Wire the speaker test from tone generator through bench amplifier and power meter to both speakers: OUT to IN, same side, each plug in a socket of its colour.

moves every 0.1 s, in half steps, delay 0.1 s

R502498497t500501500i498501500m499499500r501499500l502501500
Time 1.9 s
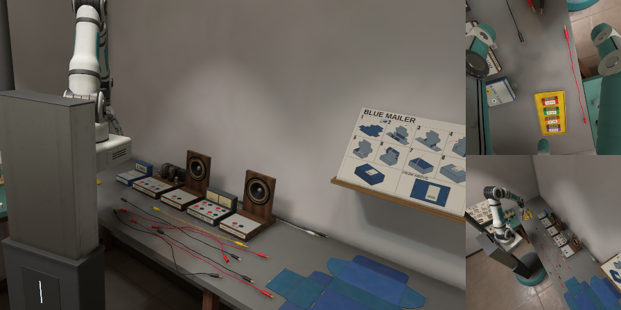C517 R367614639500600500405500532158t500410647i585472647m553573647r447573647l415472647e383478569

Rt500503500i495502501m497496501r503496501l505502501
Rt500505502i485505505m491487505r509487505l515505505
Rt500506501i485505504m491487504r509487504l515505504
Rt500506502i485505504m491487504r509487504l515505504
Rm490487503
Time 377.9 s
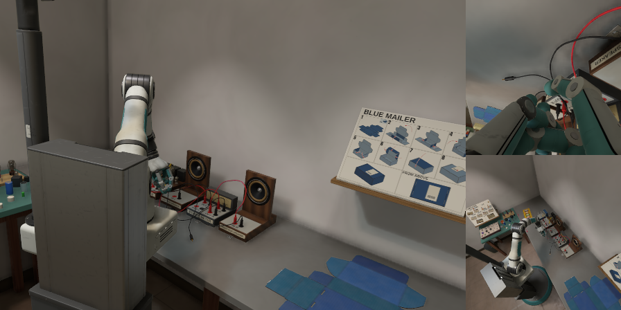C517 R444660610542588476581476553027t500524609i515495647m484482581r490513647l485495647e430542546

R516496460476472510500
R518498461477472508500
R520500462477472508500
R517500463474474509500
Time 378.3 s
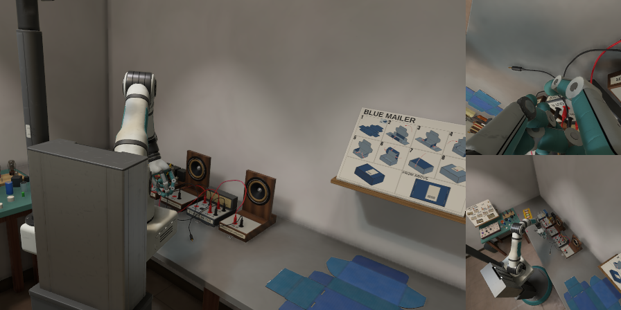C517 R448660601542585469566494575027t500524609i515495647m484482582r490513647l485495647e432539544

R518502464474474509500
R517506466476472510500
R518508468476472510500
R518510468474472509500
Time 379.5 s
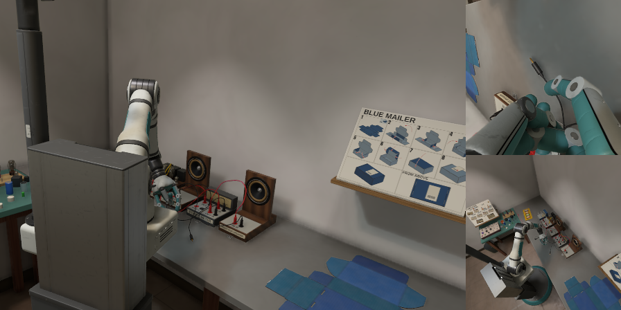C517 R459672585551572453508550586027t500524609i515495647m484482582r490513647l485495647e434547551

R511522491484480506500
R507514493490486503500
R503506495496494502500
hold
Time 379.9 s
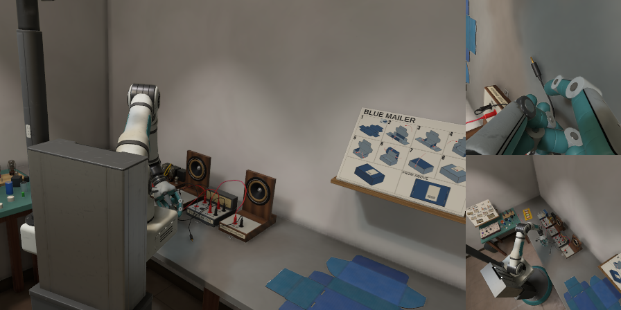C517 R460676584554569452498558581027t500524610i515495647m484481581r490513647l485495647e433550553

R501498498
hold
R502500497
R509504494498500499500
R520512490495500497500
R534522483493500493500
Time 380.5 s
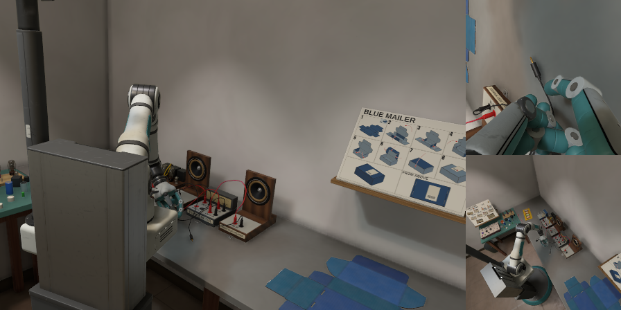C517 R461676584554569452498558581027t500524609i515495647m484482582r490513647l485495647e434551553

R545532478493500490500
R551536477493500490500
R551536477491500489500
R542534479491500491500
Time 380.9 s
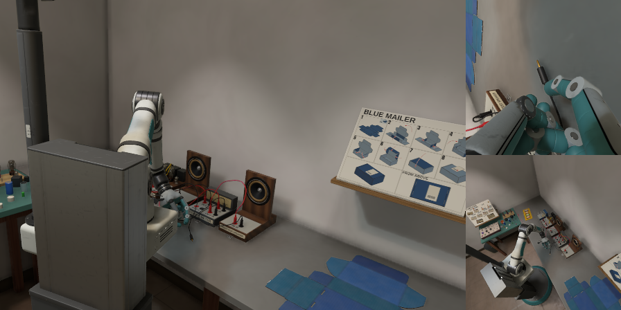C517 R470682580558563448502563578027t500524610i515495647m484481581r490513647l485495647e437558557

R532532483495500494500
R521528488498500496500
R511524491
R505518496
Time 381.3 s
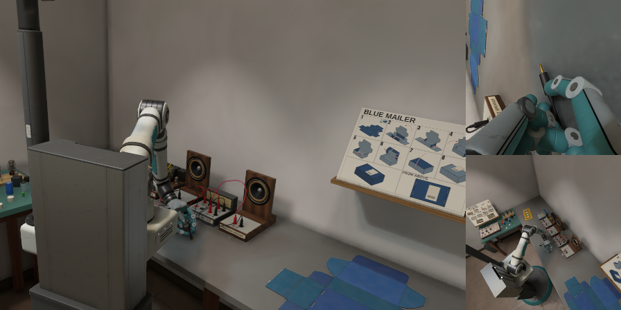C517 R477690577561557445506567574027t500524609i515495647m484482582r490513647l485495647e440565560

R501510498
R502508497i502503500r501504500
Ri504507501r503508501
Ri506509501r505511501
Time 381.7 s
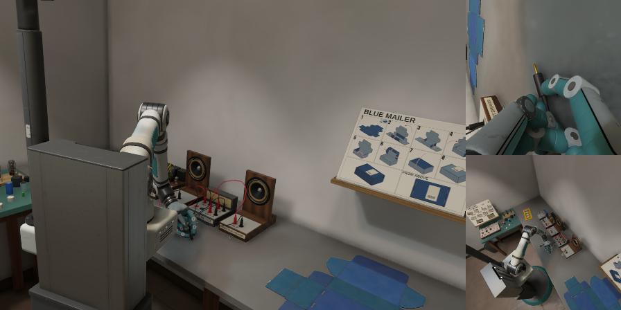C517 R478692577561557445506566575026t500524610i513492646m484481581r489509645l485495647e440568561

Ri508509502r504513503
Ri496511499r511500499
Ri489510492r513492492
hold
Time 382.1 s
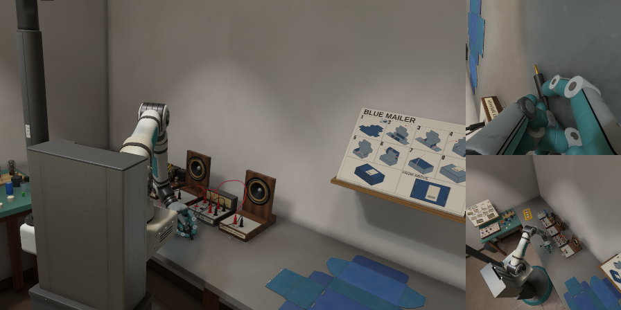C517 R478692576561557445506567574026t500524609i513493646m484482582r490511645l485495647e440567561

Ri496506496r507498495
Ri500506499r506502499
Rr506503499
Ri501506500r505503500
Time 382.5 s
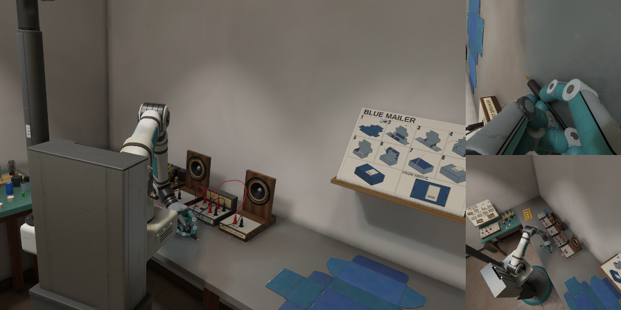C517 R478692576561557445506566575022t500524610i508496643m484481581r493507642l485495647e440568561

Ri502505500
R500502497r504503500
Ri503504501r504504501
hold
hold
